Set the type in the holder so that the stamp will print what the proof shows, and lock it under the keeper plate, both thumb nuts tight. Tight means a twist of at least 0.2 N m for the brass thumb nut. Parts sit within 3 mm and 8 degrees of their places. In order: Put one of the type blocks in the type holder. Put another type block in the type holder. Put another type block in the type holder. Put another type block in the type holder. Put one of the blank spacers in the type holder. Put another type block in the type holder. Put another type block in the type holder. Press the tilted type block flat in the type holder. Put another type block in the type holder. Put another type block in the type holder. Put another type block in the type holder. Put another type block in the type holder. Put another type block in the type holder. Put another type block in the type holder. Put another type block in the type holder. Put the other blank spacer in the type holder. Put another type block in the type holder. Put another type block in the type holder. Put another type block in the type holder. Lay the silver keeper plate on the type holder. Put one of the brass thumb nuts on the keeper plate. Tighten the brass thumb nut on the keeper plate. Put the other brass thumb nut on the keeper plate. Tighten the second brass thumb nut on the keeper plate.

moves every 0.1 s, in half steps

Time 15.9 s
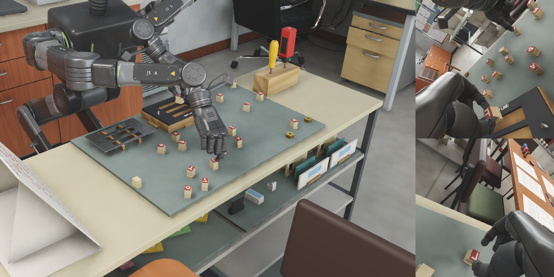C532 R516683526500600500550499413015t515526624i515567625m506544575r490540566l479539559e423635552 L486670591524597508423514563005t515467624i515438625m506455563r490457556l478459551e504595657

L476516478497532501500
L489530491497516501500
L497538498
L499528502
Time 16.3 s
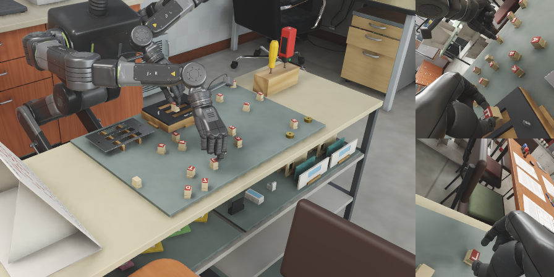C532 R516683526500600500550499413015t515526624i515567625m506544575r490540566l479539559e423635552 L484677588525597505430514570005t515467624i515438625m506455563r490457556l478459551e505598655

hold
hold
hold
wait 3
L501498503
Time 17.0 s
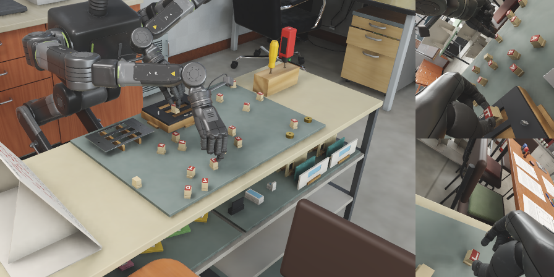C532 R516683526500600500550499413015t515526624i515567625m506544575r490540566l479539559e423635552 L484677588525597504430514570005t515467624i515438625m506455563r490457556l478459551e505599654

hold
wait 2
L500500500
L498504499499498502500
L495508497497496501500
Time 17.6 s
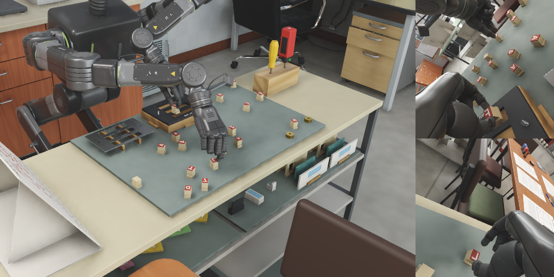C532 R516683526500600500550499413015t515526624i515567625m506544575r490540566l479539559e423635552 L484678588524597504430514570005t515467624i515438625m506455563r490457556l478459551e506599654

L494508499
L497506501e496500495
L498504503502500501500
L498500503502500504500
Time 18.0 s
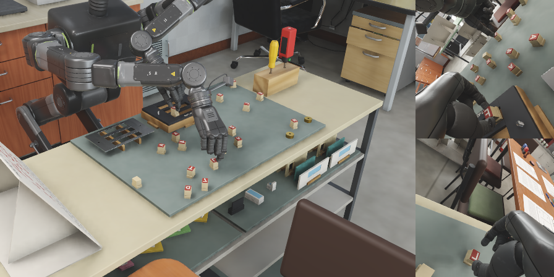C532 R516683526500600500550499413015t515526624i515567625m506544575r490540566l479539559e423636552 L484680588524597504429514569005t515467624i515438625m506455563r490457556l478459551e505600653

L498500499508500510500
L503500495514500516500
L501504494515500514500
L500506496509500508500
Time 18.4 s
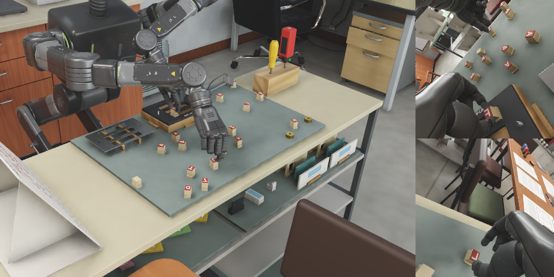C532 R516683526500600500550499413015t515526624i515567625m506544575r490540566l479539559e423635552 L484680587516598512428503569005t515467624i515438625m506455563r490457556l478459551e507602653

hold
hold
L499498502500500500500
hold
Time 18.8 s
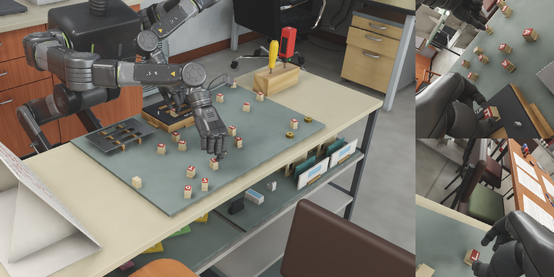C532 R516683526500600500550499413015t515526624i515567625m506544575r490540566l479539559e423635552 L484681587515598513428501569005t515467624i515438625m506455563r490457556l478459551e507602653

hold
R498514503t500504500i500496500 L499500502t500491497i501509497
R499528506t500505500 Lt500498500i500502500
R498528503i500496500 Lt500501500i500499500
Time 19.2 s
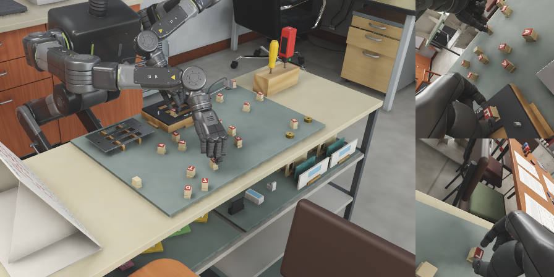C532 R516687527500600500550499413010t515529624i515564625m506544575r490540566l479539559e423637551 L484681587515598513428501569006t515468624i515437626m506455563r490457556l478459551e507603653

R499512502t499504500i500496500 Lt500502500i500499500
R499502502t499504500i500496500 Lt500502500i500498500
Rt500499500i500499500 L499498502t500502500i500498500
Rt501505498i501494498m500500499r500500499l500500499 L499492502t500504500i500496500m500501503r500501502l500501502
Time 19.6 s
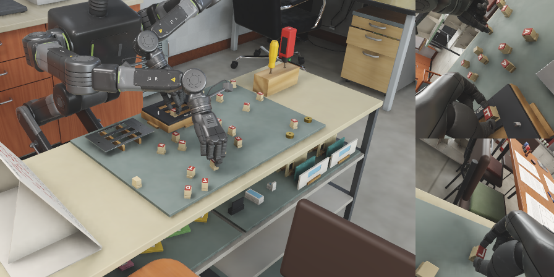C532 R516688527500600499550499413008t515530625i515562626m506544575r490540566l479539559e423638551 L484681587515598513428501569010t515470624i515435626m506455563r490457556l478459551e507603653

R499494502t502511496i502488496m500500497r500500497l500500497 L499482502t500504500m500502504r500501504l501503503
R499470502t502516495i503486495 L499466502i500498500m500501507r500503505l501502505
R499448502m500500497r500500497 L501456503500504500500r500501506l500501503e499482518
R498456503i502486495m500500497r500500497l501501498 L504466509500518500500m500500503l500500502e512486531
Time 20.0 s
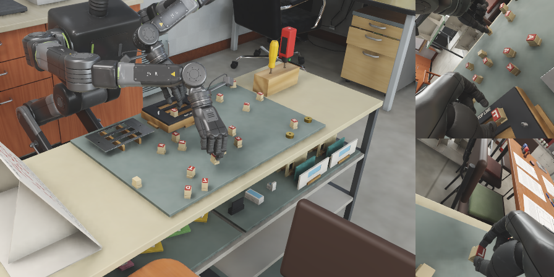C532 R516682527501600500550499413005t515532624i517561625m506544571r490540563l479539557e423636551 L484675587515598513430501571014t515473624i515432626m507457570r490460563l478461556e507600655

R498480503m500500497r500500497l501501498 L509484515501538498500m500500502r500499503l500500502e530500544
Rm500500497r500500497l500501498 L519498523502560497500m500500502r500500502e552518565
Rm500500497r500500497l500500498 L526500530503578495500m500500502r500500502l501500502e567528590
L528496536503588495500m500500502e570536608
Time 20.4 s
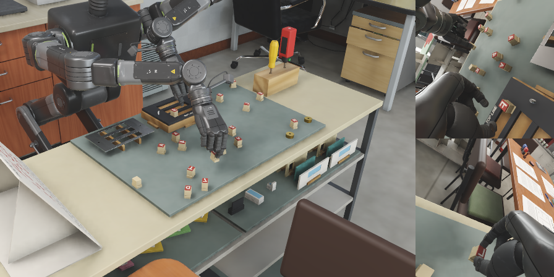C532 R516681527500600500550500413005t515532624i516561625m506544567r490540559l479540554e423635552 L488674591522597507467501594014t515473624i515432626m507457572r490459565l479461558e516602668

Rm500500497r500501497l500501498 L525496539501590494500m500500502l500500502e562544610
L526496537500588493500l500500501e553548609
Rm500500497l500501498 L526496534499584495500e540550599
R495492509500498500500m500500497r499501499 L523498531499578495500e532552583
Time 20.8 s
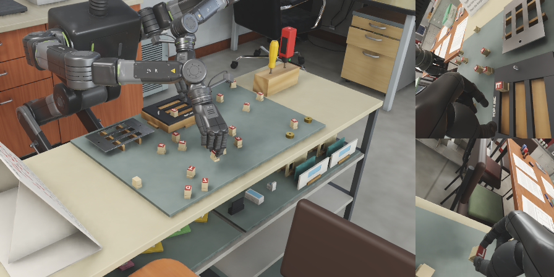C532 R516681527500600499550499413005t515532624i516561625m506544564r490541557l478542552e423635552 L494674598526596492527501596014t515473624i515432626m507457574r490459566l479461559e526611690

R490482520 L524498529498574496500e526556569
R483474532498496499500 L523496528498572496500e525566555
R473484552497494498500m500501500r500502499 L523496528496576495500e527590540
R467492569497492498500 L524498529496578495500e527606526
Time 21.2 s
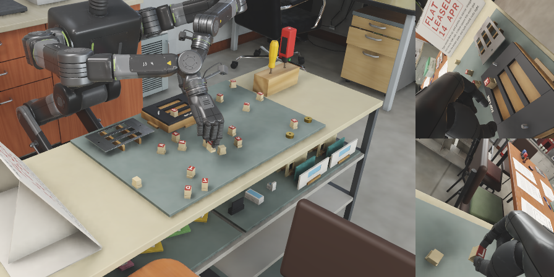C532 R512677535502600498553497415006t515532624i516561625m506545563r490543556l478542551e419632550 L498673604521595477571501571014t515473624i515432626m507457574r490459566l479461559e531624702

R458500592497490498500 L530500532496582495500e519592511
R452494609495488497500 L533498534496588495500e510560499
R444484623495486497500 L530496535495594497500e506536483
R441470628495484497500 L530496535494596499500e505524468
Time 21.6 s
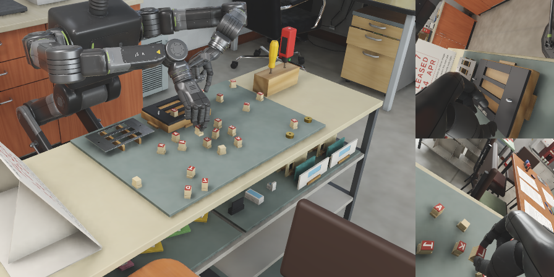C532 R503676557505600494560492420006t515532624i516561625m506545563r490543556l478542551e413629546 L504673610505594465598501517014t515473624i515432626m507457574r490459566l479461559e534638704

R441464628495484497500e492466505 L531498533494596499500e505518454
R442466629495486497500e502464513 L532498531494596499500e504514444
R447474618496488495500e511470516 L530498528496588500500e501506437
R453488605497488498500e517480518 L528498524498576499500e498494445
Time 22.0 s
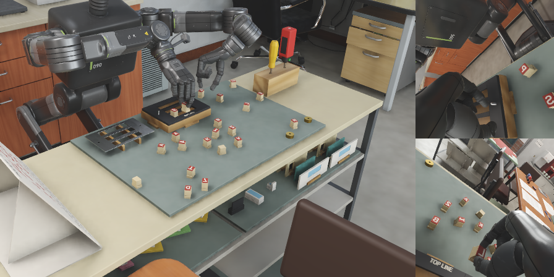C532 R492670581509599491567487427006t515532624i516561625m506545563r490543556l478542551e412622548 L510673616482591464590501457014t515473624i515432626m507457574r490459566l479461559e534641695

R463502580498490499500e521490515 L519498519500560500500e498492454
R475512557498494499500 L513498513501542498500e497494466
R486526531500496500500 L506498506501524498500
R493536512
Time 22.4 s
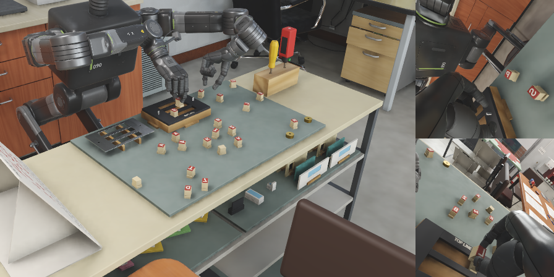C532 R487674591510599490570486430006t515532624i516561625m506545563r490543556l478542551e416621551 L513673619472591469576501435014t515473624i515432626m507457574r490459566l479461559e534640689

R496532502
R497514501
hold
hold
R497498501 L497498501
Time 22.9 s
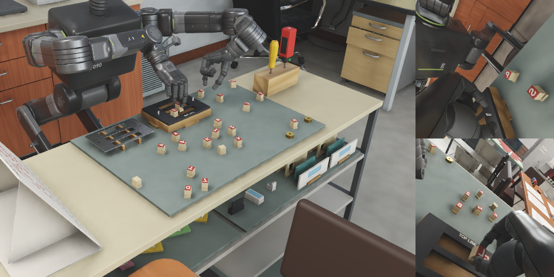C532 R487677591510599490570486430006t515532624i516561625m506545563r490543556l478542551e417623550 L513673619473591470576501435014t515473624i515432626m507457574r490459566l479461559e534640689

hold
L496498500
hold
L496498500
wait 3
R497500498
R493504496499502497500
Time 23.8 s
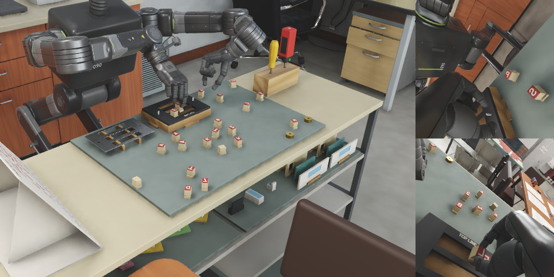C532 R487678591510599490570486430006t515532624i516561625m506545563r490543556l478542551e417624550 L512673619473591470576501435014t515473624i515432626m507457574r490459566l479461559e534640688

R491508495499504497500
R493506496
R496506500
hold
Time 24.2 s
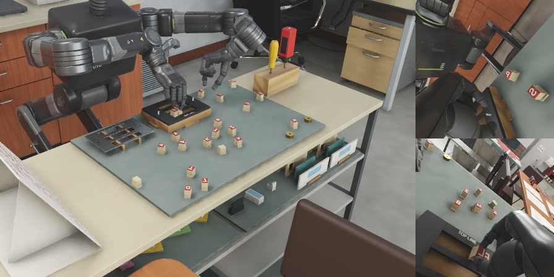C532 R486680590511599490569485429006t515532624i516561625m506545563r490543556l478542551e417625550 L512673619473591470576501435014t515473624i515432626m507457574r490459566l479461559e534640688

R496500502503500502500
R499500497511500509500
R501502494517500515500
R501504494515500514500
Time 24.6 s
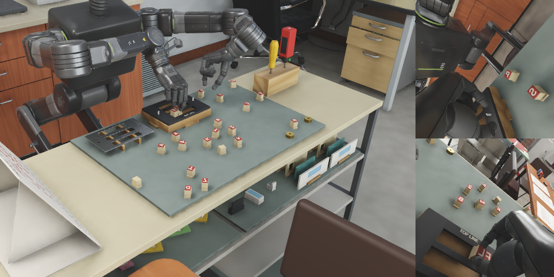C532 R487680590504600497569495428006t515532624i516561625m506545563r490543556l478542551e416626549 L512673619473591470576501435014t515473624i515432626m507457574r490459566l479461559e534640688

R499504495
R498502496503500502500
hold
R497498501
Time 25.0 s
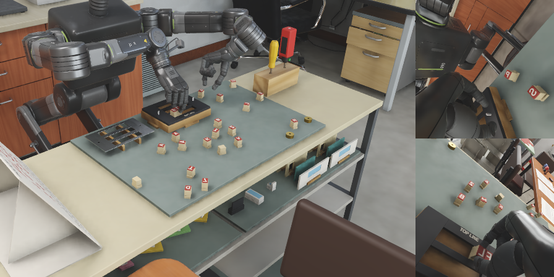C532 R487681589502600500569499428006t515532624i516561625m506545563r490543556l478542551e415627548 L512673619473591470576501435014t515473624i515432626m507457574r490459566l479461559e534640689

hold
hold
hold
R497500501t501507498i501493498
Rt500499500i500499500
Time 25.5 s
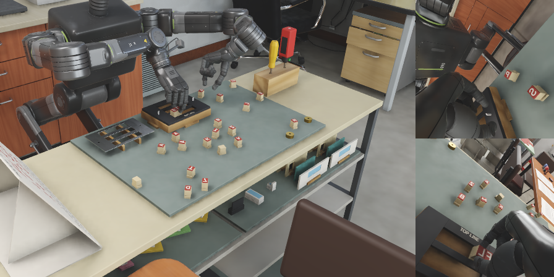C532 R486681589502600500569499428006t515532624i516561625m506545563r490543556l478542551e415627548 L512673619473591470576501435014t515473624i515432626m507457574r490459566l479461559e534640689

Ri500501500
Rt500499500i500501500
Rt500498500i500502500
Rt500497500i500503500
R498490499
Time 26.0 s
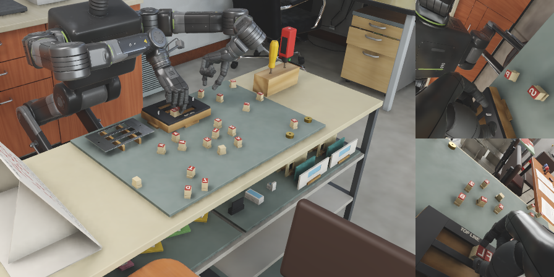C532 R486681589502600500569499428011t515529624i516564625m506545563r490543556l478542551e416627548 L512673619473591470576501435014t515473624i515432626m507457574r490459566l479461559e534640688

R498480499t500498500i500503500m500499503r500498502l500499502
R498466499m500499506r500499504l500499503e495478504
R496458495500502500500t500499500r500498507l501497504
R492468474500510500500m500501504l501499505
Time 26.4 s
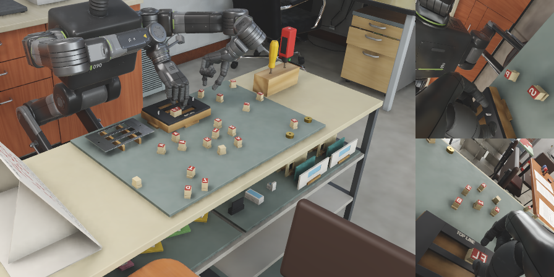C532 R487677589502600500569499428013t515527624i516567625m506544567r490542559l478541553e414624549 L512673619473591470576501435014t515473624i515432626m507457574r490459566l479461559e534640688

R489484444500522500500i499501500m500501504r500500504l500500503
R483496408500538500500t500499500m500500502r500500502l500500503
R481498381500548500500m500500502r500500502 L496498495
R476496366500554500500m500500502e460504481 L487502476
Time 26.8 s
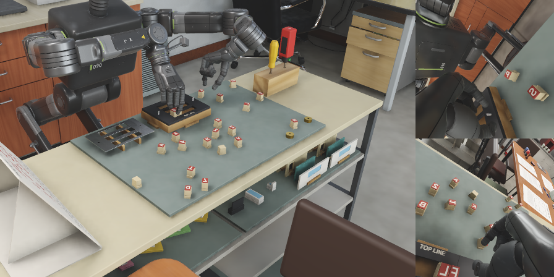C532 R484674573501600499551499414015t515526624i515568625m506545571r490541564l478539558e408624545 L512673619473591470576501435014t515473624i515432626m507457574r490459566l479461559e534640688

R476496363500556500500r500500502l500500501e467504485 L473506448
R477494362499556502500r500499501e472504488 L458506418
R477498362500556500500m500499501e480508490 L447502395
R477496362500556500500 L441498382
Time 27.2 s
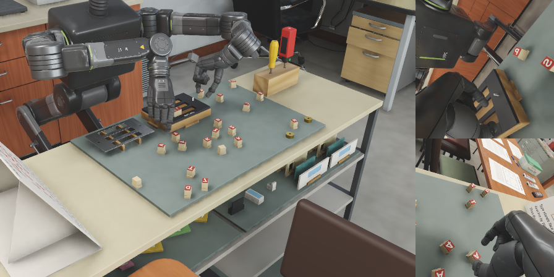C532 R481674544500600500514500401015t515526624i515568625m507544573r490540566l478539559e402625542 L506674603473591470576501435014t515473624i515432626m507457574r490459566l479461559e532640674

R476496366500556500500m500499501 L439498376e451494377
R480494380497550501500 L439498376e438492375
R483496398497542501500 L440500379e424494379
R487496424498532499500 L446508392e418500389
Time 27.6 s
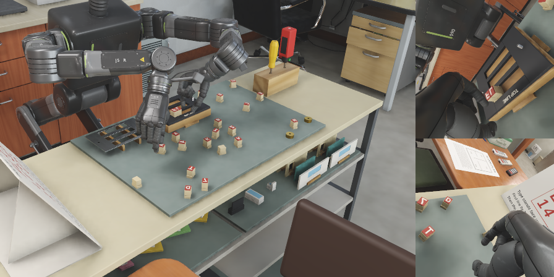C532 R477673519500600500479500402015t515526624i515568625m507543574r490540566l478539559e403627542 L494675578473592470576502435014t515473624i515432626m507457574r490459566l479461559e520638649

R492496451498522499500 L452520405
R496496479 L467534431
L478542456
R501496503 L491530480
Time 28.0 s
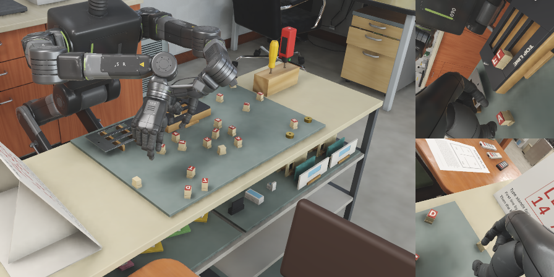C532 R476673512500600500469500405015t515526624i515568625m507543574r490540566l478539559e404627542 L487681562473592470576501435014t515473624i515432626m507457574r490459566l479461559e506641633

hold
hold
hold
hold
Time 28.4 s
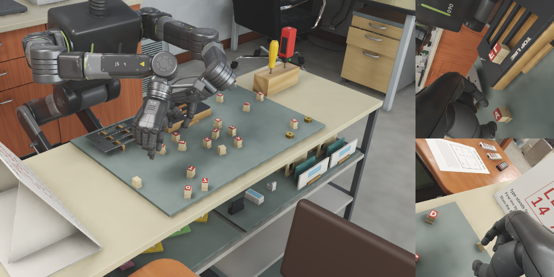C532 R476673512500600499469500405015t515526624i515568625m507543574r490540566l478539559e404627542 L487683561473591470576501435014t515473624i515432626m507457574r490459566l479461559e505642632

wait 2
R501498505 L501498505
hold
L501496505
hold
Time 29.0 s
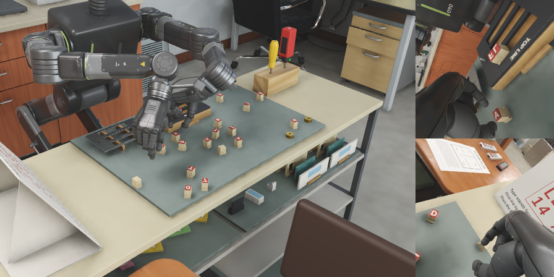C532 R476673512500600499469500405015t515526624i515568625m507543574r490540566l478539559e404627542 L487683562473591470576501435014t515473624i515432626m507457574r490459566l479461559e506642632

hold
L500498504
L498508503500498500500t501495500i500506500
L497526501500496500500
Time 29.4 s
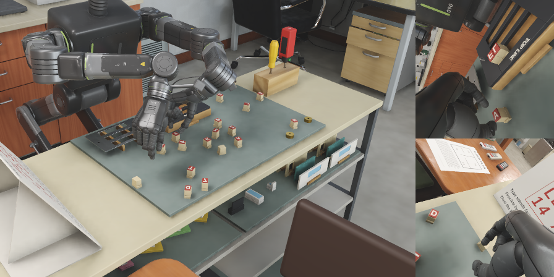C532 R476673513500600499469500405015t515526624i515568625m507543574r490540566l478539559e404627542 L487684562473591470576501435010t515471624i515435626m507457574r490459566l479461559e506642632

L497532501500494500500i500506500
L499522502t500496500i500504500
L500508504t500498500i500504499
Lt501492498i502510497m500499498r500500498l500500499
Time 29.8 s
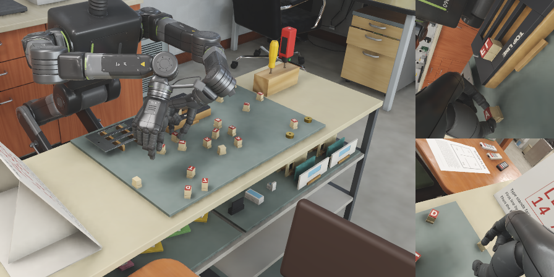C532 R476673513500600499469500405015t515526624i515568625m507543574r490540566l478539559e404627542 L487688561474591469578501437006t515469625i515438626m507457574r490459566l479461559e507645633

Lt501487496i502515495m500500497r500500497l501500497
Lt502485495i503515495m500500497
L499484502t502484495i503516495m500500497r500500497l501499497
L498458503m500500497r500500497l501499497
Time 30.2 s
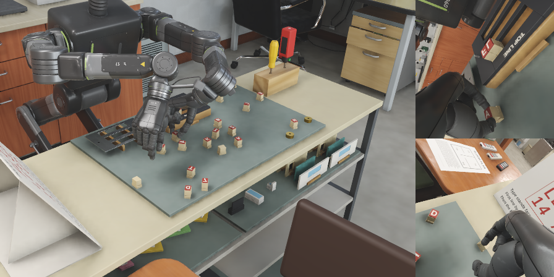C532 R476673512500600499469500405015t515526624i515568625m507543574r490540566l478539559e404627542 L487686561474592469578501437005t515468624i517439626m507456570r490459562l479461556e507645633

L499442506498494499500i502516494m500500497e506468506
L498448511500484500500m500500497r500500497l500500498e521470520
L501466517500466500500t501486496i501515495m500500497l500500498
L501484526501446503500
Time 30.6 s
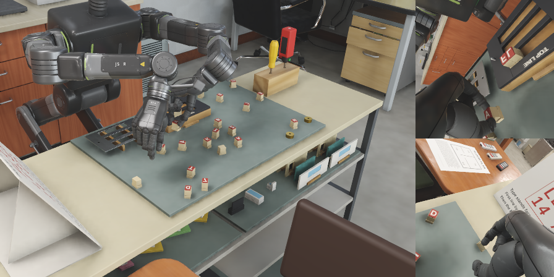C532 R476673512500600500469500405015t515526624i515568625m507543574r490540566l478539559e404628542 L487678563480592465587500451005t515468624i515440626m507456566r490460559l479460553e512639638

L501494533500428504500t502485495m500500497r500499498l500499498e581502601
L499498539501416505500t502486496i503514495e577496615
L498488541499408506500t501487496i502513496m500499498r500499498e565478617
L497472540499404506500t501488497i502512496l500499499e548458614
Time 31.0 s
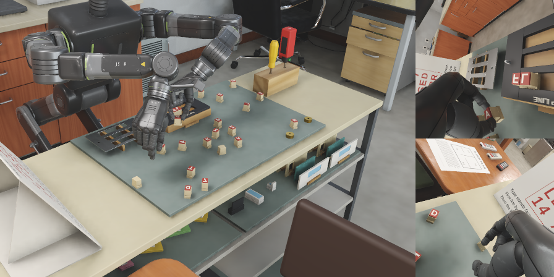C532 R477673513500600499469500405015t515526624i515568625m507543574r490540566l478539559e404628542 L488677570500592460600503507005t515468624i516439626m507456563r490459557l479459551e526638660

L497462536497406505500t501489497r499499499e527432598
L496466533497414505500e507418577
Re506502501 L496474530497422505500t501489497i501510497r499499499e488402558
L496482526497432505500e471392541
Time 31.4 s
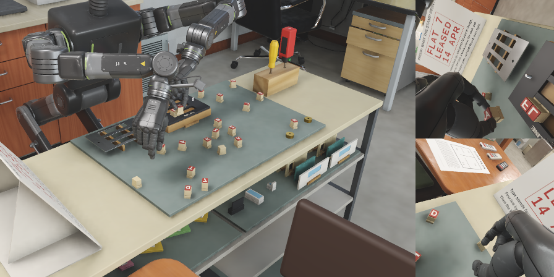C532 R477673513500600499469500405015t515526624i515568625m507543574r490540566l478539559e404627542 L488671576521591464579506561006t515468624i515439626m507455563r490458556l478458551e528621676

L497490524498440503500e458394523
L498496522499446502500e455414508
L498500522499444502500t501490497r500499500e472452499
L498500522498438503500e496498491
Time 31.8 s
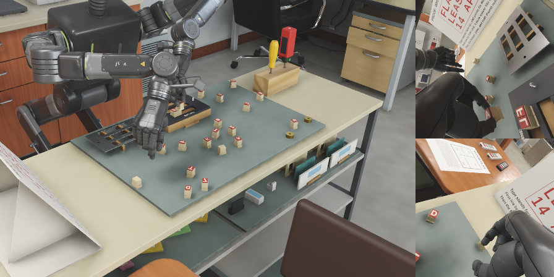C532 R476673513500600499469500405015t515526624i515568625m507543574r490540566l478539559e405627543 L488671581532591474549507587006t515468624i515439626m507455563r490457556l478458551e521603680

L499498521496434502500i501509497e507518481
L501496522495424501500
L501494526496414500500t502489497i502511497
L498494529494406499500t501488496i502513496
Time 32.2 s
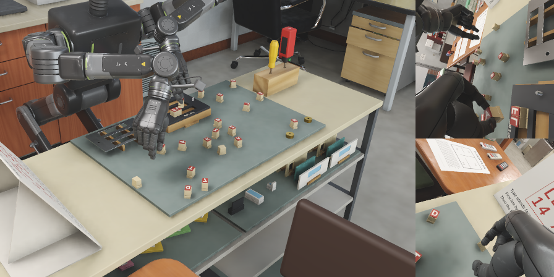C532 R477673513500600499469499405015t515526624i515568625m507543574r490540566l478539559e405628542 L489671586540591491497511599006t516468624i516439626m507455563r490457556l478458551e519604674

L500496531495404497500t501486496i502514495e437460422
L501498529497410498500e434464424
L504498528499418497500t501487496
L503502523499436497500t501486496
